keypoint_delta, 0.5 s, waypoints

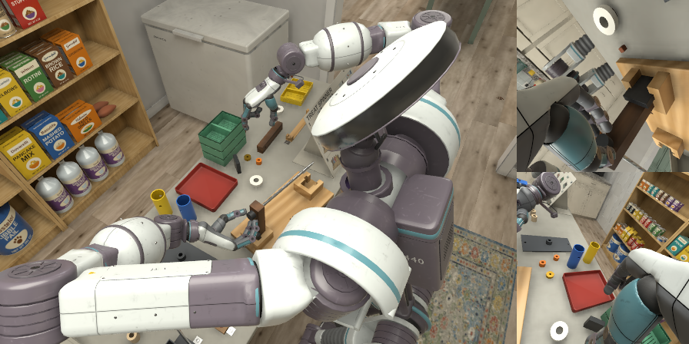R -44 825 933, -3 100 -9, -97 -5 -25, 48, tips 21 12 153, 21 106 154, 8 55 93. L -90 925 595, 70 7 71, -60 -49 64, 25, tips 22 -34 153, 34 -76 154, 8 -82 155. Base. Camera 1907, -4 76 65, 100 6 0

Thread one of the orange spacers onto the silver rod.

R427560407514495501531504487t500502500i500494500m500500500 L458484448406492546462502548t499510500i500486501m501490500 B500500500
